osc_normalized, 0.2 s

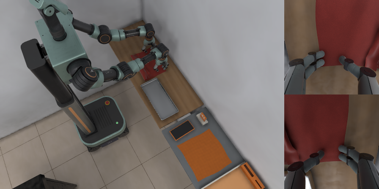R 603 -100 17, 0 0 -100, 100 -1 0, 34, tips 0 -26 146, 12 25 147, -12 25 147. L 605 92 17, 0 0 -100, -100 0 0, 34, tips 0 26 145, 12 -25 146, -12 -25 146. Base. Camera 100 -859 1493, 17 39 -91, 89 -46 -3

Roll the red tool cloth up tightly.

[0.001, -0.001, -0.004, 0.000, 0.000, 0.000, 0.62, 0.000, 0.016, 0.000, 0.000, -0.016, 0.000, 0.000, -0.017, 0.000, -0.001, 0.003, -0.006, 0.000, 0.000, 0.000, 0.58, 0.000, -0.013, 0.000, 0.000, 0.013, 0.000, 0.000, 0.012, 0.000, 0.000, 0.000, 0.000]
